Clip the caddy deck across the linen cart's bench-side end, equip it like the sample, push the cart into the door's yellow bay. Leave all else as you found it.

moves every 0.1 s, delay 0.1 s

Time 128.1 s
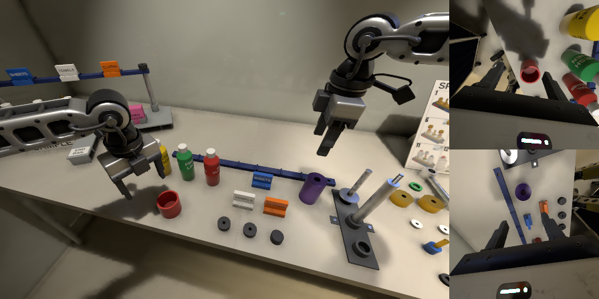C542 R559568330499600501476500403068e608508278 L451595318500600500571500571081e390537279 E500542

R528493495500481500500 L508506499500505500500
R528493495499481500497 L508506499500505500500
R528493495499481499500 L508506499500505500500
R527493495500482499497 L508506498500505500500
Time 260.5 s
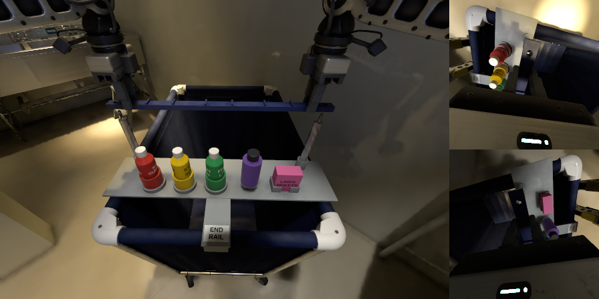C543 R555557352500600500497500400023e593510291 L440557355500600500503500600024e408507290 E500542

L500499500
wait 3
R500503500 L500503499
R500506500 L500506499
R500508500 L500507500
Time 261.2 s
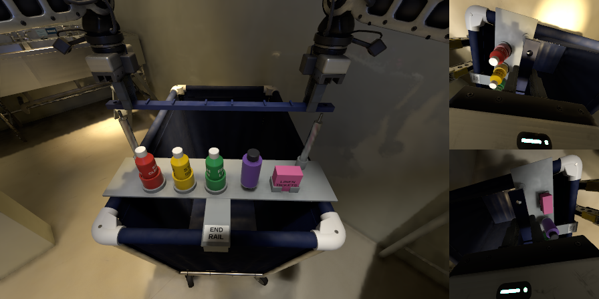C542 R555557352500600500497500400023e593510291 L440557355500600500503500600024e408507290 E500542

R500507500 L500506500
R500506500 L501506500
R500505500 L501505500
hold
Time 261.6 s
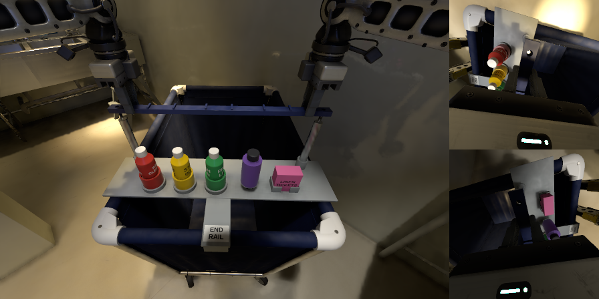C542 R555560352500600500497500400023e594512292 L440560355500600500503500600024e407509290 E500542

L500500499
hold
hold
R500505500 L500505500
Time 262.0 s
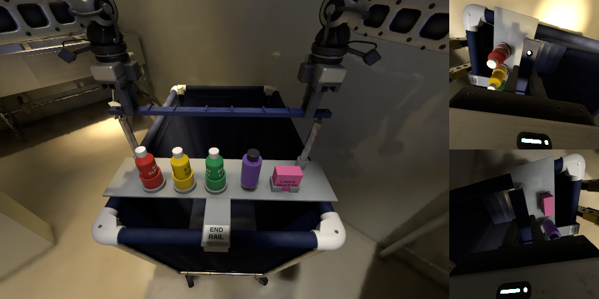C542 R555561352500600500498500400023e594512292 L440561355500600500503500600024e407509290 E500542

R500511500 L500511500
R500513500 L501513500
R500510500 L501510500
R500506500 L500505499
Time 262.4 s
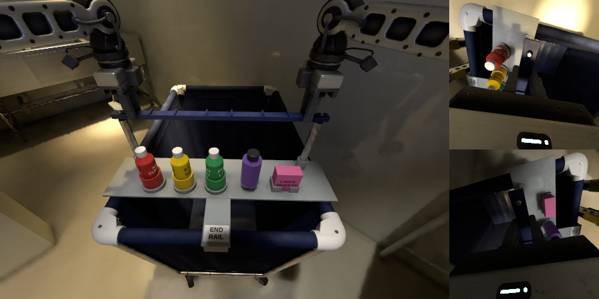C543 R555565352500600500497500400023e594514292 L440565355500600500503500600024e407511291 E500542

hold
hold
hold
R500502500500500500521 L501502501500500500521
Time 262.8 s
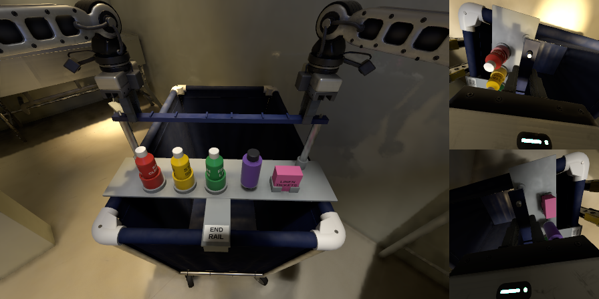C542 R555566352500600500498500400023e595514292 L440566355500600500503500600024e406511291 E500542

hold
L500501500
hold
R500497500 L499496500
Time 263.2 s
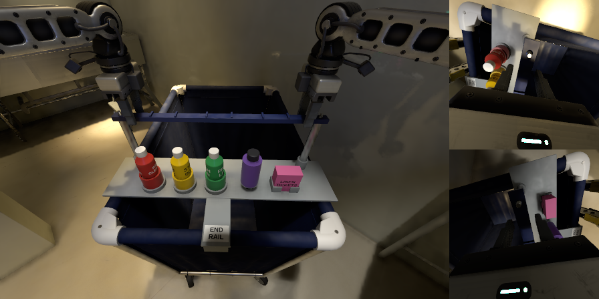C542 R555566352500600500498500400044e595515292 L440566355500600500503500600045e406511291 E500542

R500492500 L500492500
R500485500 L500485500
R500477500 L500477500
R500475500 L500476500
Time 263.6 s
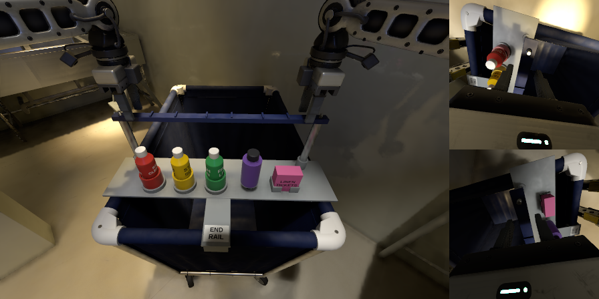C543 R555563352500600500497500400044e594513292 L440563355500600500502500600045e407510290 E500542

R500481500 L500482500
R500490500 L500490500
hold
hold
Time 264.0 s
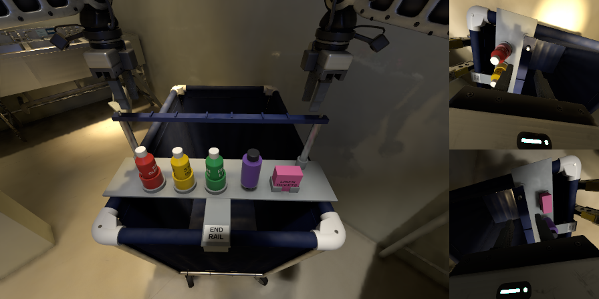C542 R555554352500600500498500400044e593510291 L440554355500600500503500600045e408507290 E500542

R500500500
hold
B500500499
B500500495
B500500490
B500500485
